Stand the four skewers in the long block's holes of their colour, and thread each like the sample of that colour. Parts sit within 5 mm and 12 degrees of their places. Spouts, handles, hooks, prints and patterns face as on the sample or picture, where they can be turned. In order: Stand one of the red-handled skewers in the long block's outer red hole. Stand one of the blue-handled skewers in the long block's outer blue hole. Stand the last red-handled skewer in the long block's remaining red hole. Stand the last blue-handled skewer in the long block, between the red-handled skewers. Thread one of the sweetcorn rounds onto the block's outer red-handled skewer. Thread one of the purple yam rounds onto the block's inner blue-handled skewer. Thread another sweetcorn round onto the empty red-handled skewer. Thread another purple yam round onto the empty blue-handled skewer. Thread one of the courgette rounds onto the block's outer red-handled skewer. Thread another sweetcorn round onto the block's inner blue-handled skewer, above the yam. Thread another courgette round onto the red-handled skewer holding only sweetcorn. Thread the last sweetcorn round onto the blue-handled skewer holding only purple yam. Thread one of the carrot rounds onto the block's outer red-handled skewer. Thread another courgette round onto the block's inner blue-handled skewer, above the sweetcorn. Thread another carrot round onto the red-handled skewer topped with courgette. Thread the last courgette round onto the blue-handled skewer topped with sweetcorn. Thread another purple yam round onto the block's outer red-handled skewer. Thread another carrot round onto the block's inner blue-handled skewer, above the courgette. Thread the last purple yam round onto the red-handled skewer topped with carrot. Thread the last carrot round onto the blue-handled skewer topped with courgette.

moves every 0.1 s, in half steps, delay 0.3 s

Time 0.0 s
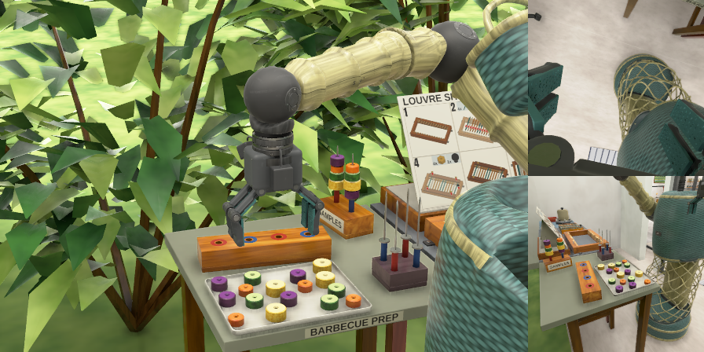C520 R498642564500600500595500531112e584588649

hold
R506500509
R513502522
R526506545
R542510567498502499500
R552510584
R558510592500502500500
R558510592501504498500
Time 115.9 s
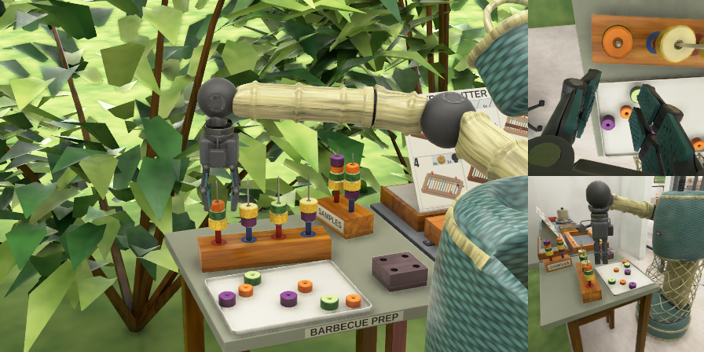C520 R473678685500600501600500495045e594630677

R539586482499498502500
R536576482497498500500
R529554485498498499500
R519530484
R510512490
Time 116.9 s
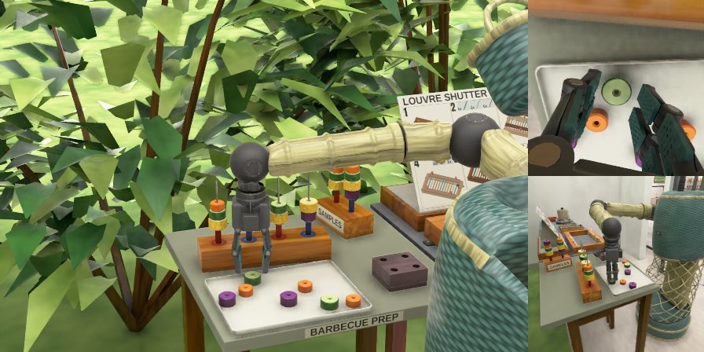C520 R488708676500600500600500497045e608643684

R503526500
R500524500
R498514499
R498504499
hold
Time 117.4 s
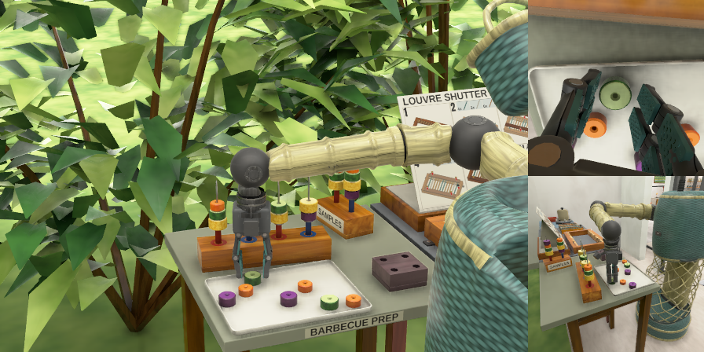C520 R488712675500600500600500497045e608646685

R500500500500500500485
hold
hold
hold
hold
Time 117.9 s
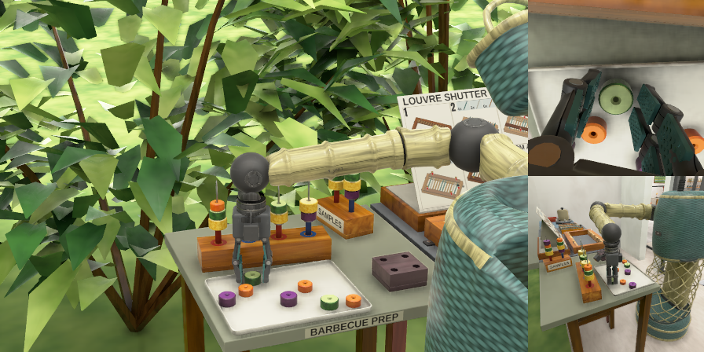C520 R488713675500600500600500497037e608646685

hold
R500486500500500500496
R500468500
R500444500
R500424503
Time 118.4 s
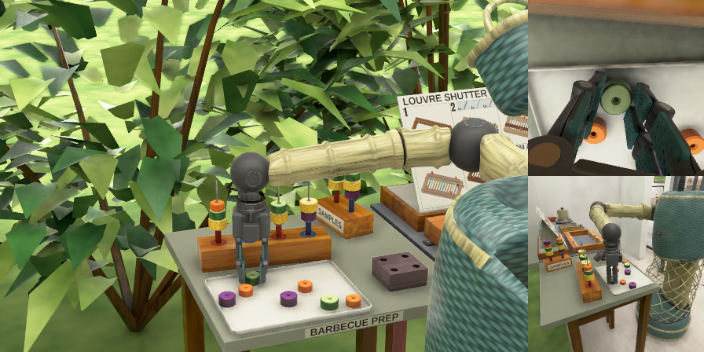C520 R488712675500600500600500497033e608646685

R500410510
R499402514e500458493
R498402519
R496402525
R496408535
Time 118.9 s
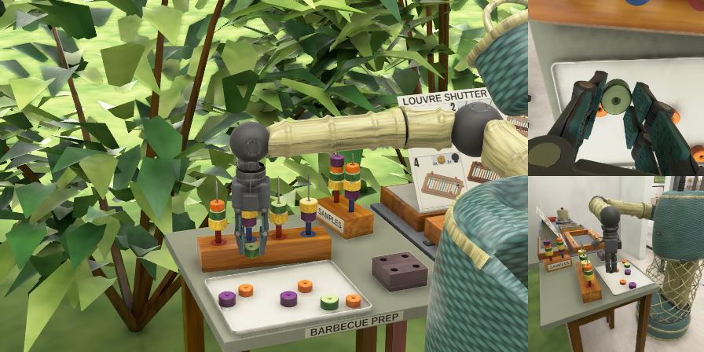C520 R488691677500600500600500497032e609635683

R497410543
R498420556
R496432565
R496454575
R495476576
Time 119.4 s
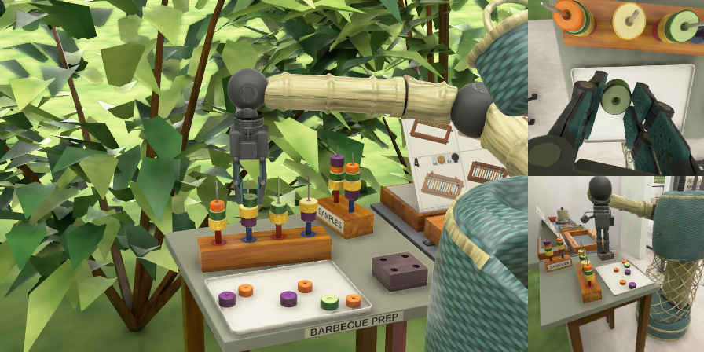C520 R488668686500600500600500497032e608626681

R496494562
R498504539
R500506517
hold
R498500499
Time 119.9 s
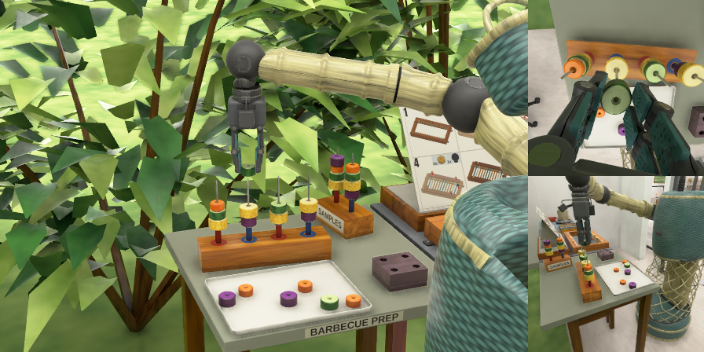C520 R487660705500600499600500497032e602622678

hold
hold
hold
R500506500
R500514497
R500518497
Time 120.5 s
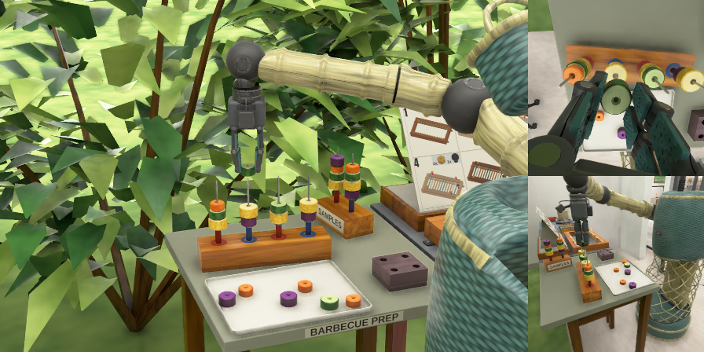C520 R487660706500600500600500497032e602622678

R500520500
R500526500
R500536500
R500552500
R499560502
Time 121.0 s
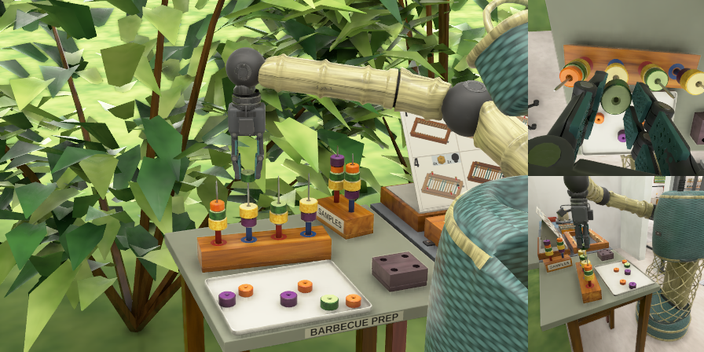C520 R487665705500600500600500497032e603625679

R502556501
R502544501
R500534500
R500526500
hold
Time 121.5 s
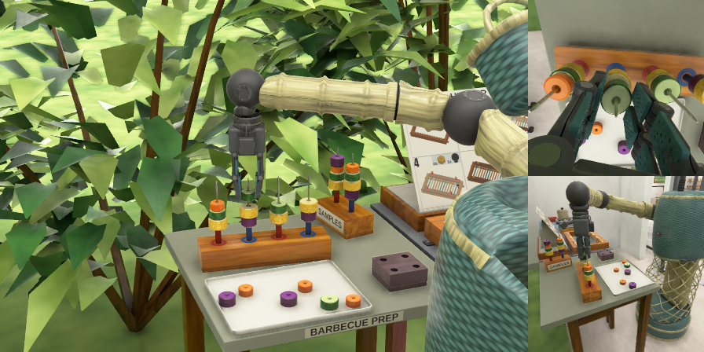C520 R487677706500600500600500497032e604631681

hold
R500504500500500500516
R500502500
R500500500
hold
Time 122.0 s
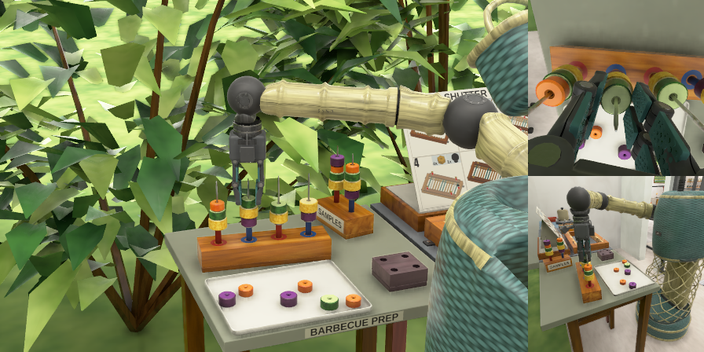C520 R487680705499600500600501497032e604632681

hold
hold
hold
R500500500
hold
hold
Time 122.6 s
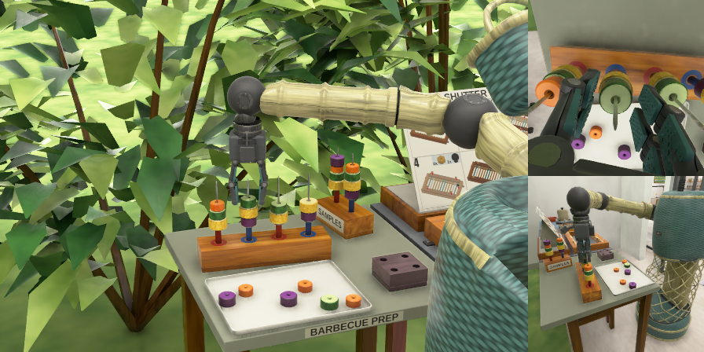C520 R487680705499600500600501497048e604632681

R500488493
R502474484
R510466467
R517468450498500499492e522486504
R531492439e536496512
R542520431500498500500e551506519
R548546433
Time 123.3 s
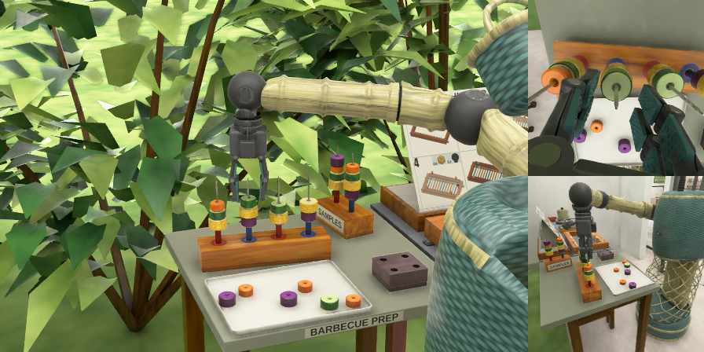C520 R488675700500600500600500497048e607628681

R549560439498498499500
R548570443
R548572446498498499500
R549572449
R547572451498498499500
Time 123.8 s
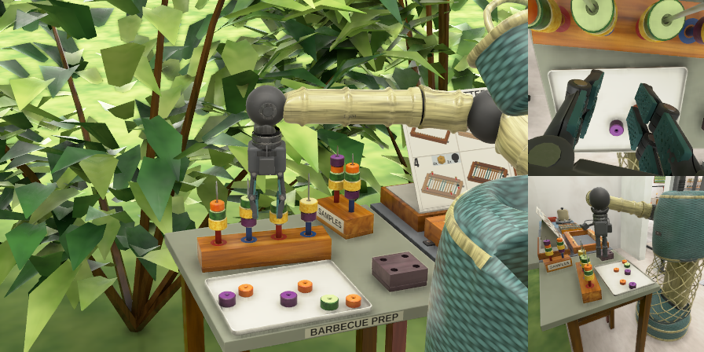C520 R498682685500600501600500499040e619631685

R543568453
R541560456498498499500e530536510
R532542464e522526507
R521524476e515512504
R510508487
